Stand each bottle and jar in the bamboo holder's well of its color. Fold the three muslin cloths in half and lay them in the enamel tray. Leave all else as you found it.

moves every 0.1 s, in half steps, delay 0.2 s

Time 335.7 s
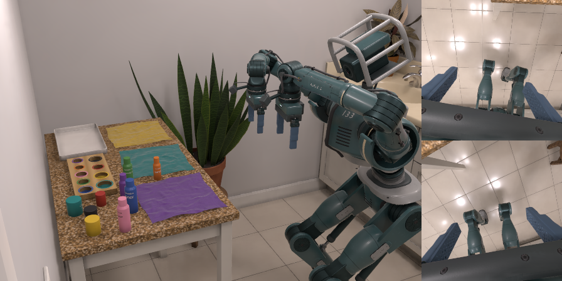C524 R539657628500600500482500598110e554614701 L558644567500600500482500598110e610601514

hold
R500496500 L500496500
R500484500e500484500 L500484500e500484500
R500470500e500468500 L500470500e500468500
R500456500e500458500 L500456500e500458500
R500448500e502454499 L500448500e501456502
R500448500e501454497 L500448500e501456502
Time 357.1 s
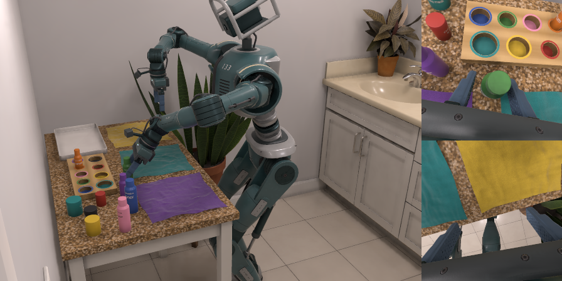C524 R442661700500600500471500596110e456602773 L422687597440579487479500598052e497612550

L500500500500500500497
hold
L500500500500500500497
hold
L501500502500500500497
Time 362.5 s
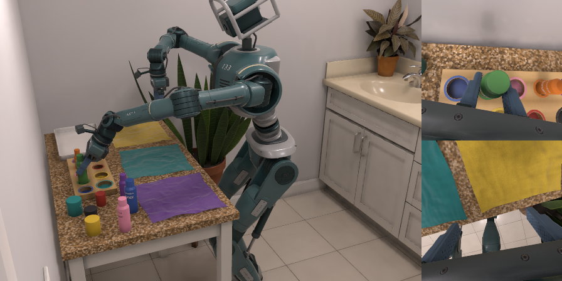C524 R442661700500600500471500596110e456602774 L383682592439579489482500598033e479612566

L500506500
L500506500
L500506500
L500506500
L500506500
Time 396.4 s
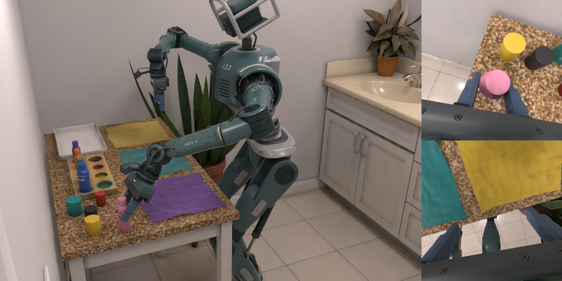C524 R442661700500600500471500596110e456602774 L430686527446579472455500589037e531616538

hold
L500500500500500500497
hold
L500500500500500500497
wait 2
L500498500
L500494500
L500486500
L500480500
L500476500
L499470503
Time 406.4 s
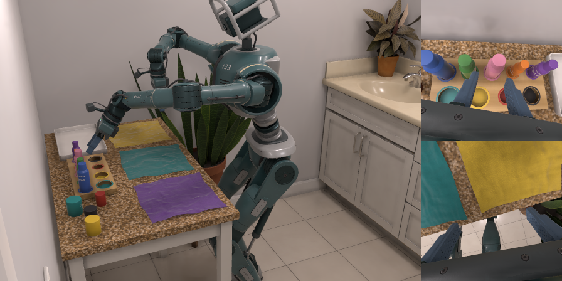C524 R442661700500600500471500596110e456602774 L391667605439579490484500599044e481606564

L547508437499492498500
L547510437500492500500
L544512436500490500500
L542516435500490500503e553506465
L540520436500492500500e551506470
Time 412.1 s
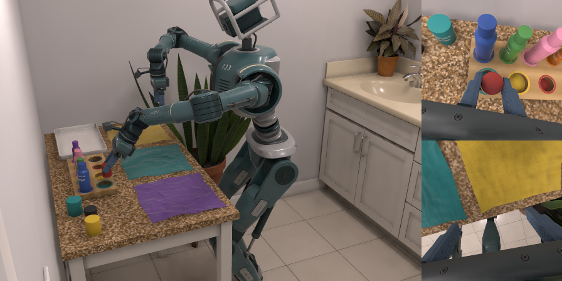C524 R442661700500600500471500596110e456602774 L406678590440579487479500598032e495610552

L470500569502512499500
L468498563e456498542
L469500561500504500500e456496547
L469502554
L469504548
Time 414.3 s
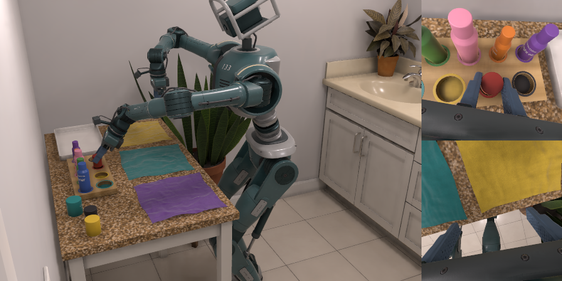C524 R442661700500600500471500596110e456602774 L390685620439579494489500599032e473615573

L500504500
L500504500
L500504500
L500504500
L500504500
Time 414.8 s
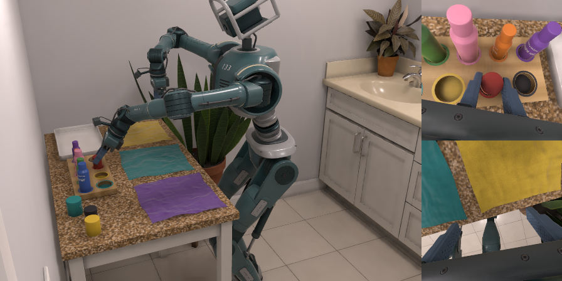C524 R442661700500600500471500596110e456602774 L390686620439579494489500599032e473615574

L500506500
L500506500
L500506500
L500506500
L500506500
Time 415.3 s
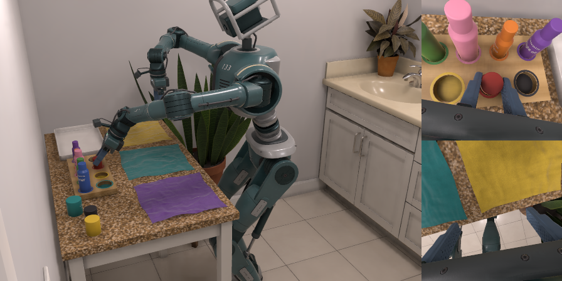C524 R442661700500600500471500596110e456602774 L390687620439579494489500599032e473616574

L500506500e499496503
L500504500
L500502500
L499502498
L500504500
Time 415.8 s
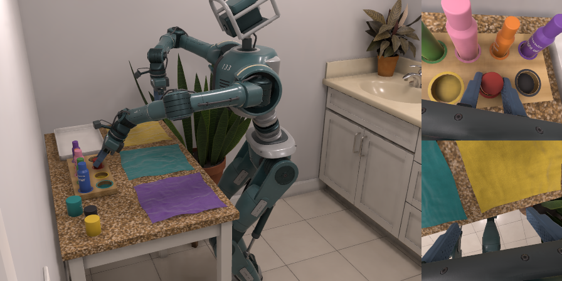C524 R442661700500600500471500596110e456602774 L390689621439579494489500599032e473616574

L500504500
hold
hold
L500502500500500500508
hold
hold
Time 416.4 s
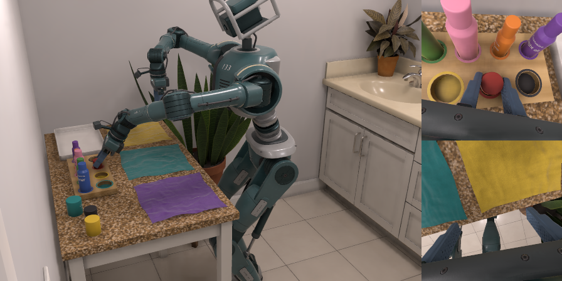C524 R442661700500600500471500596110e456602774 L390689620439579493489500599032e473617574

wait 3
L502496499
L504494500
L509488501
L511484500
L513478501
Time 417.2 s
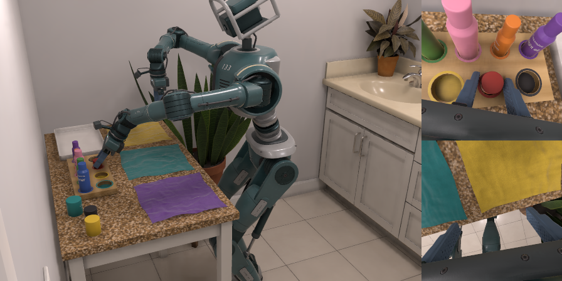C524 R442661700500600500471500596110e456602774 L391689620439579494489500599040e473617574

L517474504
L520468503
L524464502
L528462500500498500500
L529458498500494500500e514470486
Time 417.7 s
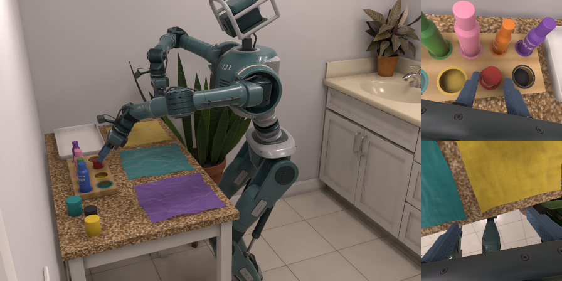C524 R442661700500600500471500596110e456602774 L394684621439579493489500599040e475613571

L528460483500492500500e516470485
L525466465500490500500
L523478447500486500500
L518486435500482500503
L514492430500480500500
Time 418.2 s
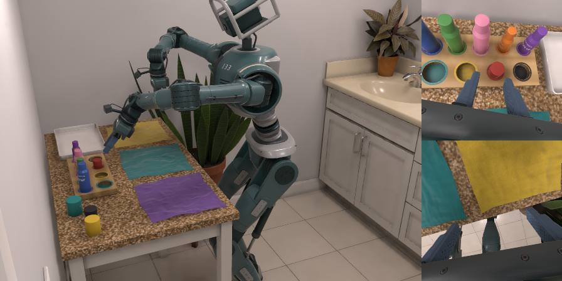C524 R442661700500600500471500596110e456602774 L402673617439579490484500599040e480606566

L511496427500478500504e527494475
L510498424500474500500
L510498419499472498500
L510500419499470498500
L510502419500468500500
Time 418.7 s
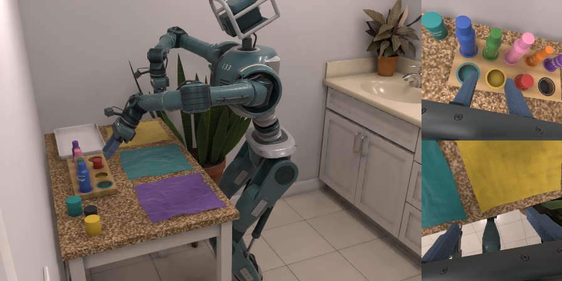C524 R442661700500600500471500596110e456602774 L406670599442579479465500594045e488605558

L510504419498468501500e517498487
L508504420498470501504
L508504420500470500500
L508506420500470500500
L507508423500474500500
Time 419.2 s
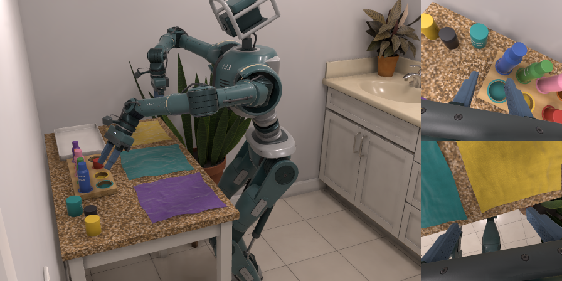C524 R442661700500600500471500596110e456602774 L408671577450579463441500581049e493606554

L507510427500476500500e512504491
L506514430500478500500e507502495
L502516433500482500500
L498522439500486500500
L495528446498488501500
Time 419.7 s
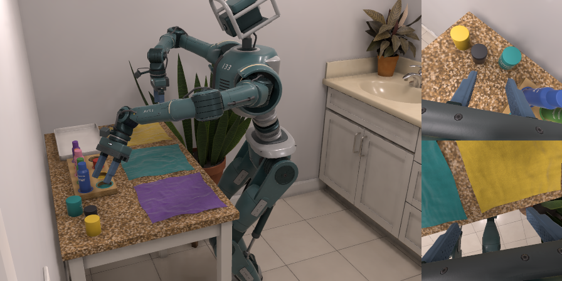C524 R442661700500600500471500596110e456602774 L409673557461579453423500564049e496608551

L489536459498492501500
L486540469500494500500
L486540475
L485536478
L487532482
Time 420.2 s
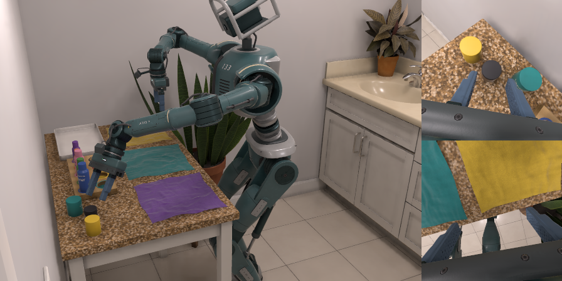C524 R442661700500600500471500596110e456602774 L407681544466579449417500556049e495613552

L490528485
L493524488
L494518489
L493512492
L497508497
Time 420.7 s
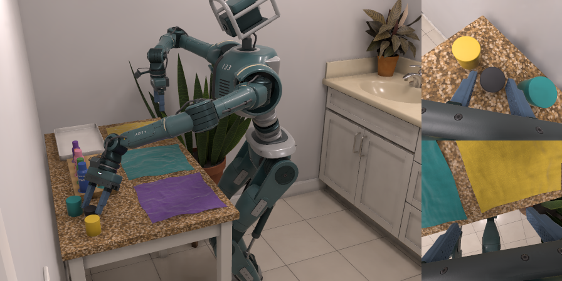C524 R442661700500600500471500596110e456602774 L404690539466579449417500556049e492618553

L499504498
hold
hold
hold
L500500500500500500497
hold
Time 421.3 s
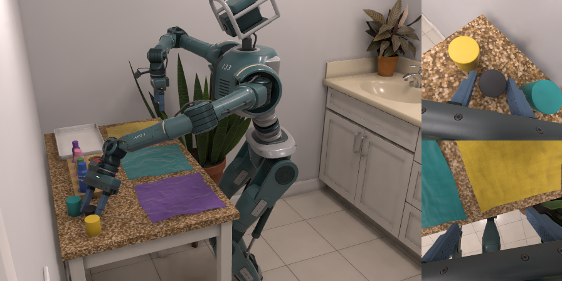C524 R442661700500600500471500596110e456602774 L403692538466579449417500556049e491619554

L500500500500500500497
hold
L500500500500500500497
hold
L500500500500500500497
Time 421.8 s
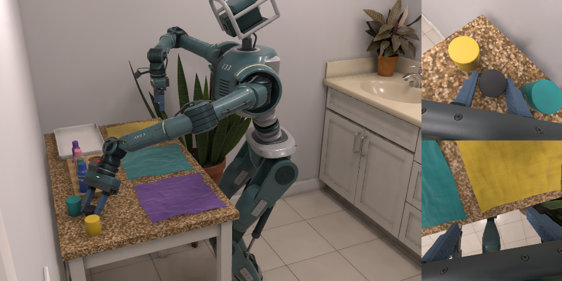C524 R442661700500600500471500596110e456602774 L403692538466579449417500556043e491619554

hold
L500500500500500500497
L500500500500500500497
hold
L500500500500500500497
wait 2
L500498500
L500494500e498490501
L500490500
L500486500
L500484500
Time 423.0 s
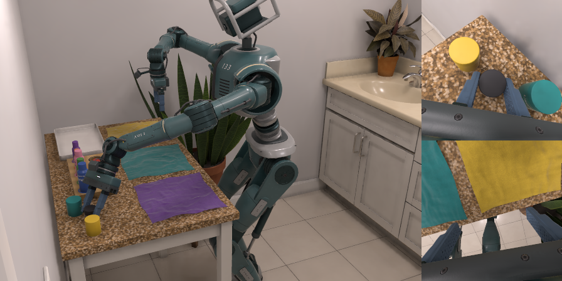C524 R442661700500600500471500596110e456601774 L403691538466579449417500556039e491618554

L500476500
L500472500
L501468502
L501466504
L501462504
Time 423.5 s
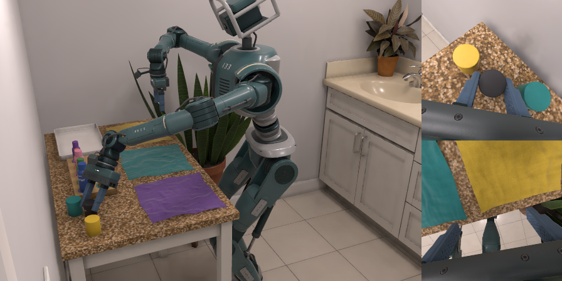C524 R442661700500600500471500596110e456601773 L403685538466579449417500556039e492616553

L503460507
L506462517
L511466528e509480496
L515476539e508476499
L518484547500504500500e507484497
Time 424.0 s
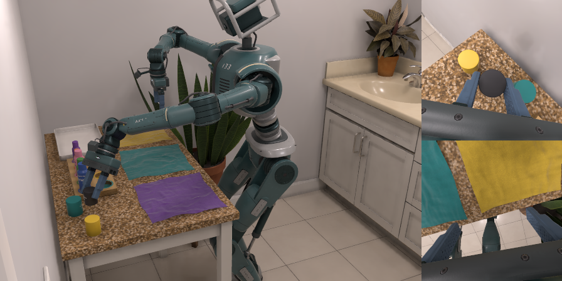C524 R442661700500600500471500596110e456601773 L404676540466579449417500556039e494612552

L517490551500508500500
L516494554500512500500
L513496557500514500500
L508498561500518500500
L505500564500522500500
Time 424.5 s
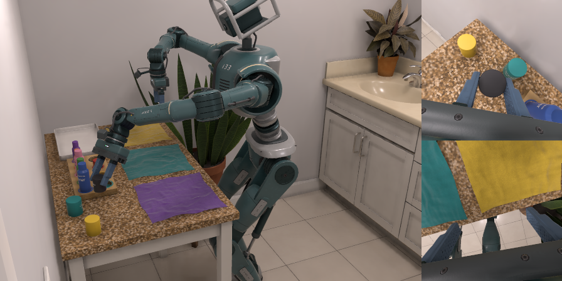C524 R442661700500600500471500596110e456601774 L409672554462579451421500561039e496608551

L499500566500526500500e497492503
L496500568500528500500e492490507
L490500570499532498500e490494508
L488500571501534497500e488498509
L484500570502534499500e486498509
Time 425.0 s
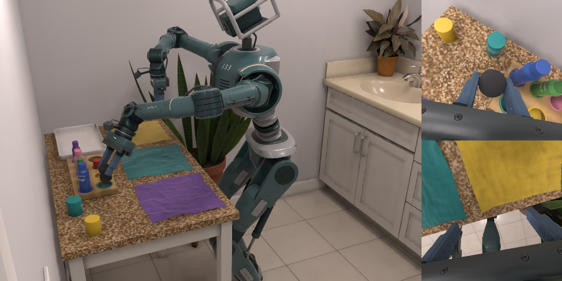C524 R442661700500600500471500596110e456602773 L410672570453579459434500576039e496607552

L482500571500534500500e482500513
L480500572500534500500e483498513
L477500570500534500500e480498516
L475498569500532500500e475500520
L474500567500530500500e475502520
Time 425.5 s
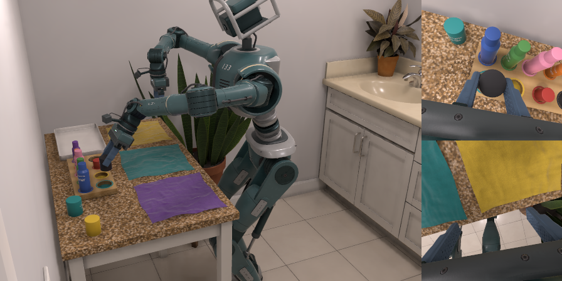C524 R442661700500600500471500596110e456602773 L405672591443579478464500593039e492607555

L475500565500528500500e476496522
L475500565502526499500
L473500564503522501500
L474500561500518500500
L474500557500514500500
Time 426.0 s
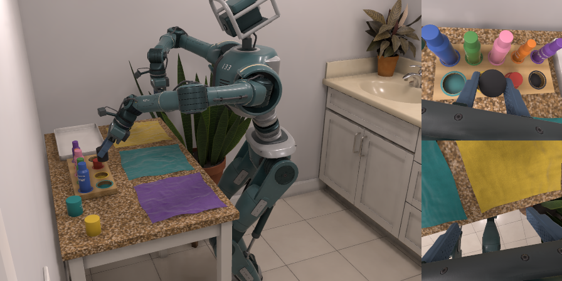C524 R442661700500600500471500596110e456602773 L399672608439579493489500599039e485606561

L474500555500510500500e469500537
L473502553500506500500e470500539
L472500551e468502544
L475502548e472504540
L476504543e474508540
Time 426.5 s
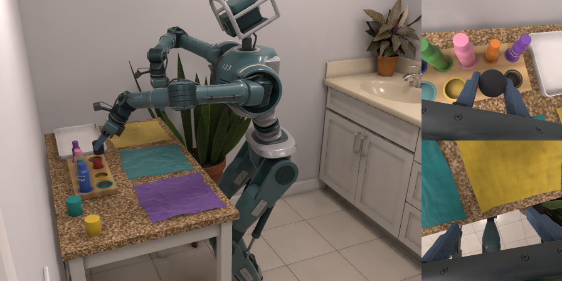C524 R442661700500600500471500596110e456602773 L392672623439579499499500600039e477607570

L477508541e476510539
L478512538e481510535
L480516531e482514532
L484522525e486516526
L491528516e490518519
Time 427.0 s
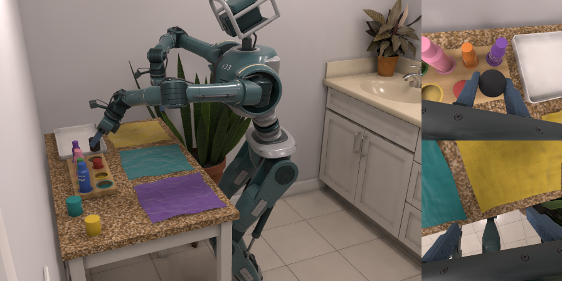C524 R442661700500600500471500596110e456602773 L385674634439579499499500600039e470609581

L495530508e495516510
L497526503e498514505
L501524502501502502500e497512503
L500520500
L500516500500500500500
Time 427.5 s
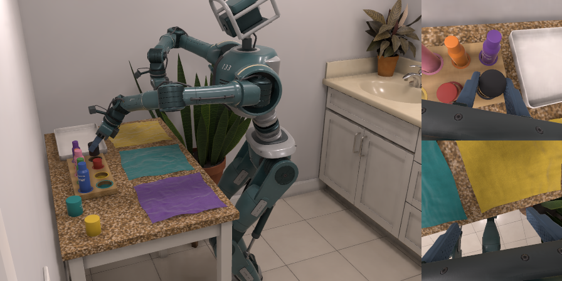C524 R442661700500600500471500596110e456602774 L383681637439579500499500600039e467614586

L500510500
L500506500
hold
L500502500
hold
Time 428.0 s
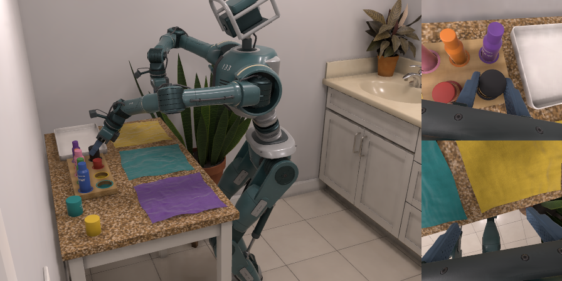C524 R442661700500600500471500596110e456602774 L383684637439579500499500600039e467616586

hold
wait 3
L503500501
hold
L500502500
hold
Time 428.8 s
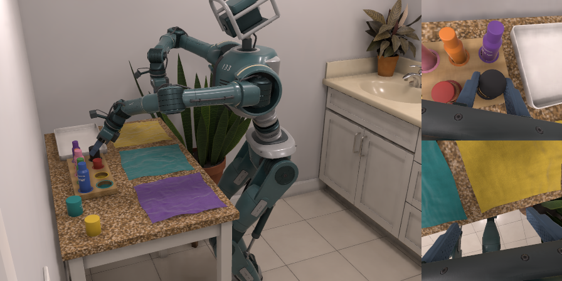C524 R442661700500600500471500596110e456602774 L384685638439579500499500600039e467616586

L500504500
hold
L500504500
L500504500
L500504500
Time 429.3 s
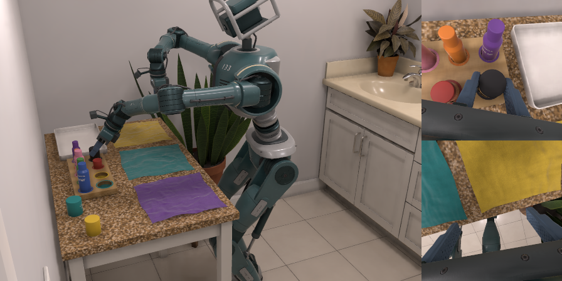C524 R442661700500600500471500596110e456602774 L384685638439579500499500600039e467616586

L500504500
L500506500
L500506500
L502506499
L502506499
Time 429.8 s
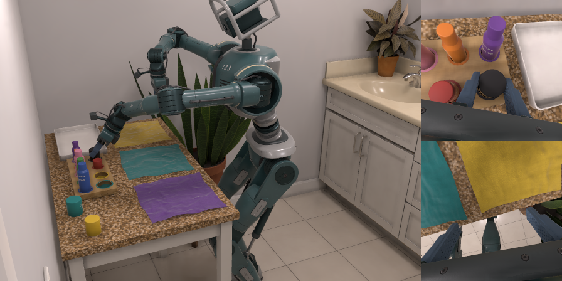C524 R442661700500600500471500596110e456602774 L384687638439579500499500600039e466617586

L500508500
L500506500
L501506502
L500504500
L500504500
